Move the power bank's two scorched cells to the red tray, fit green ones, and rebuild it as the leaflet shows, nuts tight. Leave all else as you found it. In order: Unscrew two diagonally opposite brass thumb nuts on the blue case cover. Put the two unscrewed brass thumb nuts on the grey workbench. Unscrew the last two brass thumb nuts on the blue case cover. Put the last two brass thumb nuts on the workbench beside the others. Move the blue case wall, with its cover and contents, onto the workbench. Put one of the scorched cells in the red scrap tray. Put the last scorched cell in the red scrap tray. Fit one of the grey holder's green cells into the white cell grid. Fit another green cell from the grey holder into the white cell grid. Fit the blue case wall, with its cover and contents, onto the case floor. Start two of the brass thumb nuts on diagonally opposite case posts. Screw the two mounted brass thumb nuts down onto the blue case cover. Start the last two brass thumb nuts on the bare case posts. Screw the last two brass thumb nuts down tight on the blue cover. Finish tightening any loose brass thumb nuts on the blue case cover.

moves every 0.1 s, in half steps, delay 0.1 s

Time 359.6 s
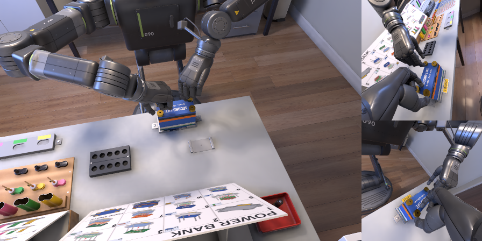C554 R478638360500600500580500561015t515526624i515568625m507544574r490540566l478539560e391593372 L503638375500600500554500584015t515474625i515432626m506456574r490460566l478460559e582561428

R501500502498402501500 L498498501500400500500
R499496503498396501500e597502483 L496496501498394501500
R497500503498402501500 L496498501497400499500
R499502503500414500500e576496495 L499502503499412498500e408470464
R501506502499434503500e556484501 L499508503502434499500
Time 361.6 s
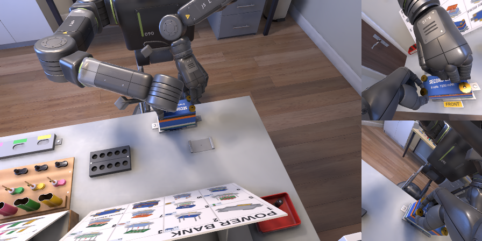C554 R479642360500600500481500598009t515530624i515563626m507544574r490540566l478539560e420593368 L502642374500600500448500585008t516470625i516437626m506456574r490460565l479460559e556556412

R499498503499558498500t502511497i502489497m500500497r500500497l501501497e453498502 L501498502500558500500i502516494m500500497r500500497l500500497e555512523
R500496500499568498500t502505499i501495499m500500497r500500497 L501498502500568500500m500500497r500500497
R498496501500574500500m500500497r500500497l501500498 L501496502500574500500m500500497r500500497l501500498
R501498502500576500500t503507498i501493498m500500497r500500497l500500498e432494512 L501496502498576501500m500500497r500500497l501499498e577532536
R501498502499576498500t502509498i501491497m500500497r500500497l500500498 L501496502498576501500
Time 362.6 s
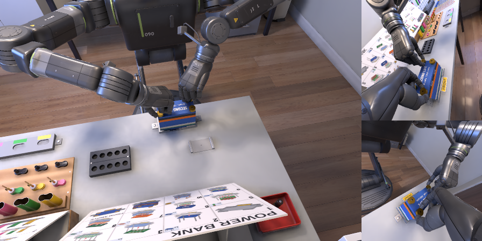C554 R479642360499600500587501549007t515532624i516563625m507544564r490541557l479541552e390589374 L503642375501600500565499576006t516468624i515438625m507456565r490459557l479460552e585568425

R500498500499570498500t501508498i501490497l500501499 L499496498501572502500
R498496501500572500500t501507498i501491497r500501499e474444532 L500496500501574502500
R499498503500574500500t501505499i501494498r500502499 L500498500500574500500t499482494i503517494r500498499l500499499
R499498503499574498500 L500498500500574500500
R499496503499568498500t502506499i501492498e529402540 L498498501501570502500
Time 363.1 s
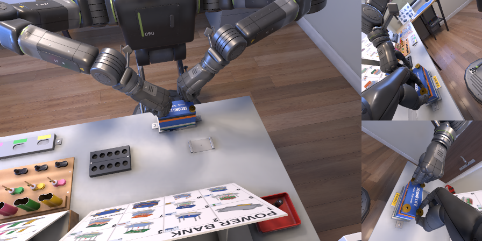C554 R479642360500600500599500486007t515531624i516563625m507545563r490543556l478542551e382577381 L503642374501600499598499521007t516468624i515438625m507455562r490458556l478458551e590583421

R498496501500562500500t502505499i501494499 L498496501501564502500
R498498501501560502500e550420534 L498496501500560500500
R499498503501562502500m499500501e535462512 L498496501500560500500
R499498503500564500500i500494498e519498493 L498496501502562499500t498488496i502513496
R498498501499568498500i500493498e517520478 L498496501501566497500t498486496i503514496
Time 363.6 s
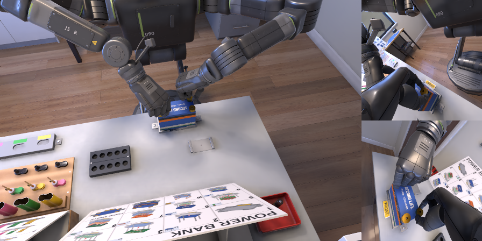C554 R479642360499600500576501435008t516531624i516563625m506545563r490543556l478542551e391557390 L503642374500600500593500464007t516468624i515438625m507455562r490457556l478458550e585592412

R498498501500574500500i500494498e532514477 L498498501499572498500t498484495i503516495
R499498503500576500500t501506498i501493498 L498496501500574500500t499483495i503518494
R501498502498576501500t500505498i501494498 L499496503500576500500e440504457
R501498502498566501500 L499498503499564498500
R501496502500550500500 L499496503499548498500e458492476
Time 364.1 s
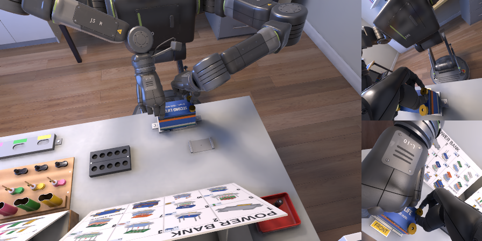C554 R479642360500600500520500402008t516531624i516562625m506545563r490543556l478542551e401557386 L503642374499600500553500415006t515468624i516438625m507455562r490457556l478458550e572595401

R499498503500530500500 L498496501499530498500t500487496i501514495
Lt500492497i501509497e487490494
Lt500492498l500500501
L499498503500500500500
Lt499493498i501509497m500500501
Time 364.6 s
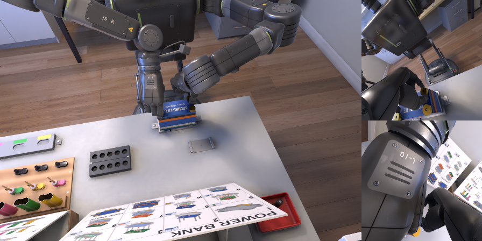C554 R479642360500600500502500400008t515531623i516562625m506545564r490543556l478542551e409555386 L503642374500600500537500407007t515468624i516437625m507455562r490457556l478458551e567593398

hold
R499496503t501504499i500497499 Lt499495499i500505499
Rt500501500i500499500 L498496501t500499500i500501500m500500499
R499492503500498500500t500499500i500501500 L498492501500498500500t500501500i500499500
R499486503500494500500t500498500i500501500 L499486503500494500500t500501500
R501482502500482500500t500498500i500501500 L501482502500480500500t500502500i500499500
R501482502500456500500i500501500e451506507 L501482502500456500500t500503500i500498500e530488520
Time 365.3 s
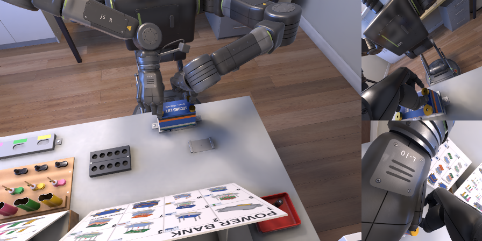C554 R479641360500600500506500400010t515529624i516564625m506545564r490543556l478542551e408555386 L502641374500600500540500408010t514470625i516436625m507455562r490457556l478458551e567593398

R499484503500432500500i500502500m500500502r500498503l501498502e427518506 L501486502500432500500t500505500i500497500m500501504r500501502l500501501e548486533
R498488501500416500500t500498500i499503500m500499506r500497504l501497503e415532502 L499488503500416500500m500501506r500501504l501503503e561486544
R498494501502410499500m500499504r500498506l500498505e418542501 L499492503500410500500t501502500m499500507r500503505l500501503e563486554
R498496501499414498500t500498501m500498505 L501496502500414500500m499500506r500502506l501501505e558486552
R500496500499420498500m500499504l500499503 L501496502498422501500m500501505r500500504
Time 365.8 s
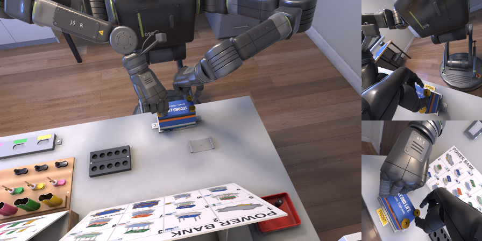C554 R479638360499600500566501425014t515527624i515567625m506544568r490540561l478539555e391560387 L503638374501600500588499453015t515475625i516432625m506456569r490460561l478460554e579589408

R501498502499424498500m500499504r500500502l501500502e456576477 L501496502498424501500i499500500m500501504r500499503l501501504
R501498502500424500500r500500502l501500502e457608463 L499498503498424501500m500500502r500500502
R496500501500424500500m500501502r500500502 L499498503499424503500m500500502
R496500500500424500500r500500502l500500501 L499498503499426503500r500501501l500500501e513448544
R501498502500424500500l500500501 L501498502500426500500r500500501
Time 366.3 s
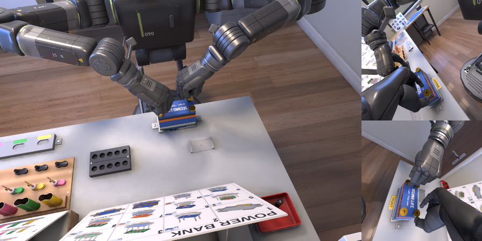C554 R479638360500600500599500484014t515526625i515568625m506543573r490540565l479539559e380580381 L503638374500600500598500520015t515475625i515432625m506457574r490460565l479461559e589583420

R501498502500426500500m500501501r500500501 L499496503500426500500e479414534
R501498502500428500500 L499496503500430500500
R498498501500430500500 L499498503500432500500
R499500503500432500500 L499500503500434500500e466450507
R501500502500432500500 L499498503500432500500e480486489
